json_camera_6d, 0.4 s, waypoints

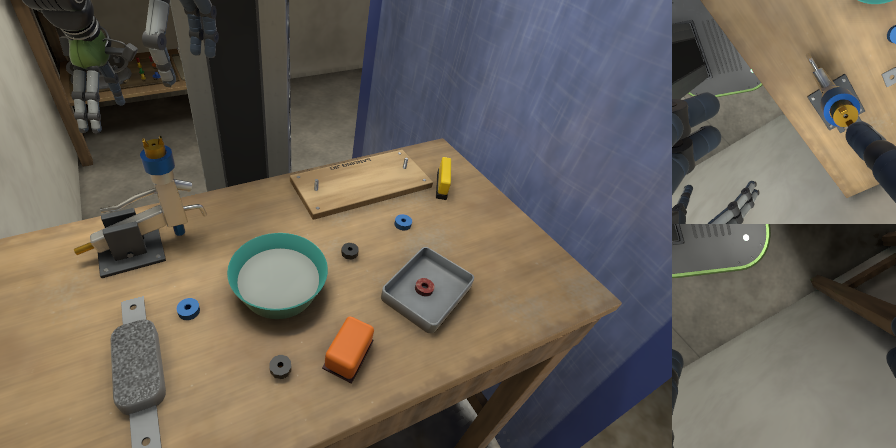R -451 -222 841, -6 83 56, 4 56 -82, 126, tips 0 -75 146, 12 74 147, -12 74 147. L -208 -229 596, -6 71 70, -24 67 -70, 79, tips 0 49 145, 12 -48 147, -12 -48 147. Camera 563, 6 -71 -70
{"right": {"position": [-0.451, -0.222, 0.841], "rotation": [0.998, 0.024, 0.065, 0.040, 0.564, -0.825], "gripper": 0.126, "thumb": [0.000, -0.075, 0.146], "index": [0.012, 0.074, 0.147], "middle": [-0.012, 0.074, 0.147]}, "left": {"position": [-0.208, -0.229, 0.596], "rotation": [0.968, 0.213, -0.132, -0.243, 0.668, -0.704], "gripper": 0.079, "thumb": [0.000, 0.049, 0.145], "index": [0.012, -0.048, 0.147], "middle": [-0.012, -0.048, 0.147]}}

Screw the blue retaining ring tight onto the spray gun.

{"done": true}
